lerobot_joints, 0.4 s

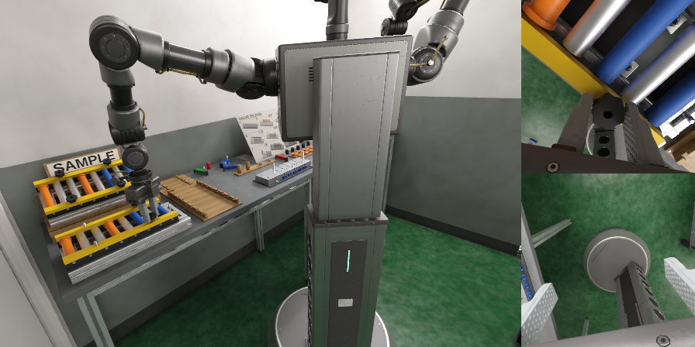R joints 169 33 -147 144 -44 37 -138, 317 -283 423, 0 0 -100, -62 -78 0, 110. L joints 55 130 -131 115 -20 -2 -42, -65 620 99, 0 0 -100, 96 -28 0, 31. Torso joints 809. Base. Camera -807 224 525, 93 3 -38, 1 -100 -7
{"right_j1.pos": 169.5, "right_j2.pos": 33.3, "right_j3.pos": -146.6, "right_j4.pos": 143.9, "right_j5.pos": -43.6, "right_j6.pos": 36.9, "right_j7.pos": -138.3, "right_grip.pos": 100, "left_j1.pos": 55.5, "left_j2.pos": 129.8, "left_j3.pos": -130.7, "left_j4.pos": 114.6, "left_j5.pos": -20.1, "left_j6.pos": -1.9, "left_j7.pos": -42.1, "left_grip.pos": 28, "t1.pos": 808.5, "forward.pos": 0.0, "left.pos": 0.0, "turn_left.pos": 0.0}

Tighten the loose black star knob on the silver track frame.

{"right_j1.pos": 169.7, "right_j2.pos": 33.4, "right_j3.pos": -146.6, "right_j4.pos": 143.7, "right_j5.pos": -43.7, "right_j6.pos": 37.2, "right_j7.pos": -138.4, "right_grip.pos": 100, "left_j1.pos": 49.4, "left_j2.pos": 126.8, "left_j3.pos": -132.0, "left_j4.pos": 115.0, "left_j5.pos": -12.5, "left_j6.pos": -1.4, "left_j7.pos": -95.1, "left_grip.pos": 0, "t1.pos": 807.1, "forward.pos": 0.2, "left.pos": 0.0, "turn_left.pos": 0.0}
